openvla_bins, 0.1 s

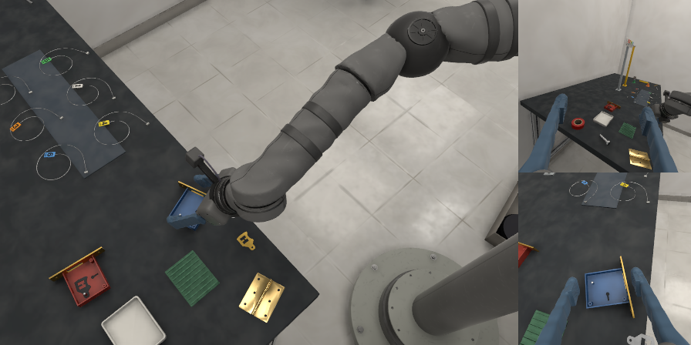R -145 60 831, -58 12 81, 44 -78 44, 90. L 68 296 437, -93 -28 23, 36 -81 46, 124. Camera 799, 0 -49 -87

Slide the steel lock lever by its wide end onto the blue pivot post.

133 126 126 129 121 118 103 128 128 128 128 128 128 255
